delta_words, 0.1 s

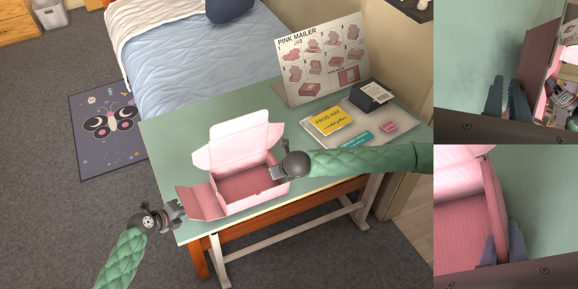R 108 1103 804, -25 84 48, 92 6 38, 9. L -204 1081 656, 60 54 59, 53 -82 22, 10. Base. Camera 1129, -8 75 65, 99 10 0

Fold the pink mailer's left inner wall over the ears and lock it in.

R down 3 near 1 tipaway 1 tipright 3 close 9 L right 7 up 15 away 4 tipaway 0 open 9 B500500500
